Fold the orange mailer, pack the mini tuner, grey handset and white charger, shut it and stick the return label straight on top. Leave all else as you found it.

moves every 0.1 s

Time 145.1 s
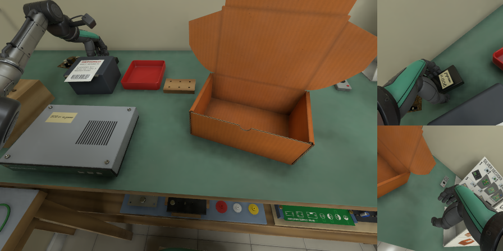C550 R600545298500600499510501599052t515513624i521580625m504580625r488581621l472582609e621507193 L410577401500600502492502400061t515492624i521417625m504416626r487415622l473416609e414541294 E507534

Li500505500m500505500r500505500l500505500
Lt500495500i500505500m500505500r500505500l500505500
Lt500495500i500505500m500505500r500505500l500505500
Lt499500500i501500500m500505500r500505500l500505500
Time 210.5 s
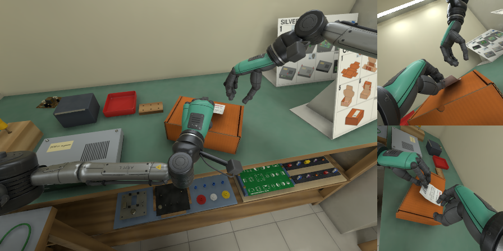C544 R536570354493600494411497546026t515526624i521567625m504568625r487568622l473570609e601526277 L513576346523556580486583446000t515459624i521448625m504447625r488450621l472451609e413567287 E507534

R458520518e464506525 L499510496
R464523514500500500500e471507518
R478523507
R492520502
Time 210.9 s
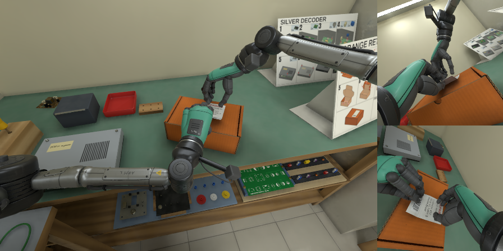C544 R519579360493599491410498544026t515526624i521567625m504568625r487568622l473570609e588528285 L513579345523556580486583446000t515459624i522449625m504448625r488450621l472451609e413568287 E507534

R500512500
hold
hold
hold
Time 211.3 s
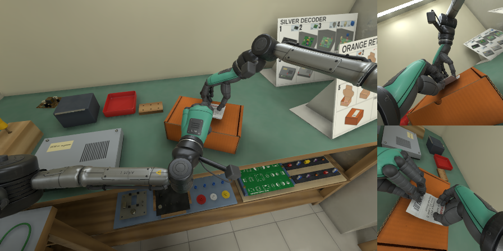C544 R518582360493599492410497544026t515526624i521567625m504567625r487568622l473570609e588530285 L513579345523556580486583446000t515459624i522449625m504448625r488450621l472451609e413568287 E507534

hold
R501504500 L500498500t500494498i499504498m500502499
R501506500 L500497500t501500500i500499500m500501500
Rt499500501m499501501 L500497500t500501500m500499500r500499500l500499500
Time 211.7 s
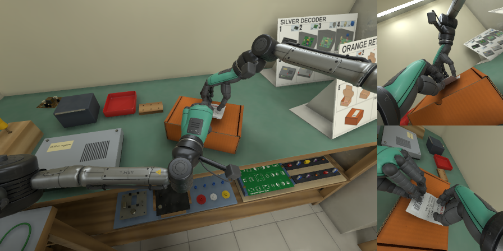C544 R518582360493599492410497544026t515526624i521567625m504567625r487568622l473570609e588530285 L513579345523556580486583446000t515460624i521449625m504447625r488450621l472451609e413568287 E507534

L500497500t500502500i500499500m500498500r500498500l500498500
Rt500504499i500497499m500499500 L500497500t500502500i500498500m500497500r500497500l500497500
Rt500508498i500496499m500498500 L500497500t500502500i500497500m500497500r500496500l500496500
Rt500506499i500497500m500499500 L500498499t500509500i500490500m500491500r500489500l499489500
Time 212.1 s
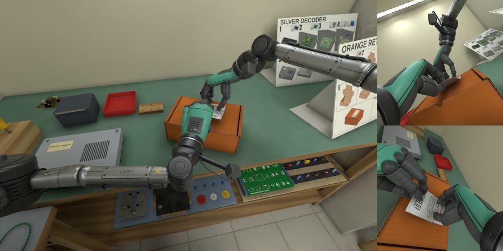C544 R518582361493599492410497544022t515529624i521565625m504567624r487568622l473570609e588530285 L513578345523556580486583446003t515463624i522446625m504445625r488447621l473448609e413568287 E507534

R501506500t500502499 Lt500511500i500489501m500491500r500488500l499488500
Rt500498500i500501500 Lt499511499i500492500
Rt500497501i500502500 Lt499508499r499495501l500492500
Rm500501501 Ll501495500
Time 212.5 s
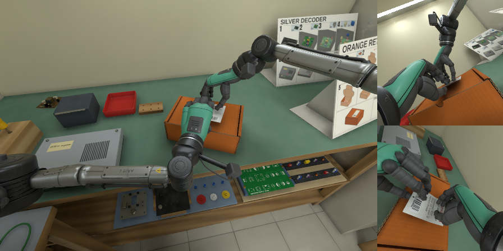C544 R518582361493599492410497544018t515532623i521564625m504566624r487568622l473570609e588530285 L513578345523556580486583446023t515474624i522436625m504436625r488436621l472437609e413568287 E507534

Rt500497501 Lt499502500
Rt500496501 Li499499500
Ri500501500 Lt499499500
Lt500498500
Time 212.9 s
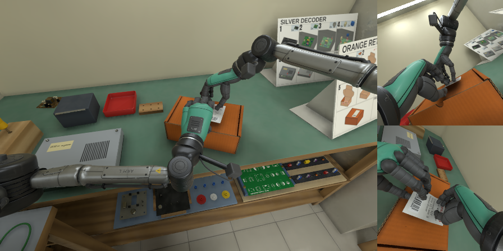C544 R518582361493599492410497544019t516532623i521566625m504566624r487568622l473570609e588530285 L513577345523555580486583446026t515477624i521435625m504436625r487435622l473433609e413568287 E507534

L500500498t500498500
R501506500t500495501 L500500497t500498500
L499500496t500498500
L499499496t500497500
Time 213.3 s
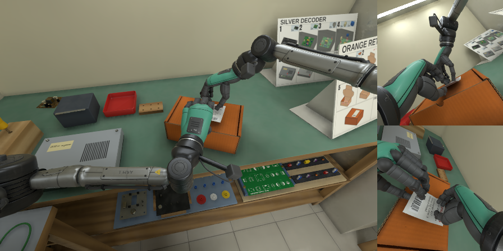C544 R518582361493599493410497544019t516532623i521567625m504565624r487568622l473570609e588530285 L513577344523556580486583446024t515474624i521435625m504436625r487435622l473433609e413568287 E507534

R502506499 L499500497t500497500
L499500497
L499500497
Rt500496501 L499499497
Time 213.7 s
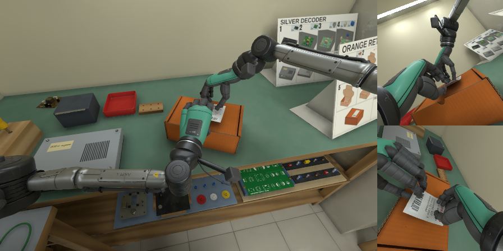C544 R518582361493599493410497544019t515532623i521567625m504566624r487568622l473570609e588530285 L512577342523556580486583446021t515471624i521435625m504436625r487435622l473433609e412568286 E507534

L500499496
L499500496
L499500496
L499500497
